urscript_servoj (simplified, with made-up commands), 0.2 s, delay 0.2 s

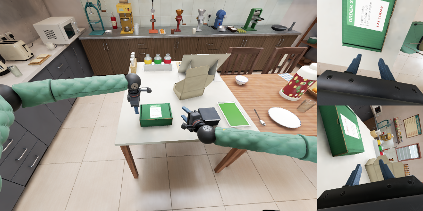R joints 44 61 -83 130 -29 -50 7, 658 -175 159, 91 34 -24, 26 0 97, 50. L joints 77 40 -93 108 76 -82 -21, 713 110 144, 0 0 -100, -100 1 0, 50. Torso joints 783. Base. Head -2 45. Camera 144 -4 744, 70 -3 -71, -4 -100 0
right: servoj([0.7749, 1.0658, -1.4425, 2.2773, -0.5069, -0.8707, 0.1274])
right: rq_move(138)
left: servoj([1.3432, 0.6980, -1.6224, 1.8917, 1.3304, -1.4335, -0.3640])
left: rq_move(140)
set_torso([0.783])
set_base([0.000, 0.000, 0.0000])
set_head([-0.0373, 0.7820])

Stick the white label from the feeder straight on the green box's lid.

right: servoj([0.7731, 1.0658, -1.4422, 2.2749, -0.5099, -0.8691, 0.1300])
left: servoj([1.3576, 0.7971, -1.6224, 1.9182, 1.3498, -1.4270, -0.4378])
set_torso([0.784])
set_base([0.000, 0.000, 0.0001])
set_head([-0.0396, 0.7810])
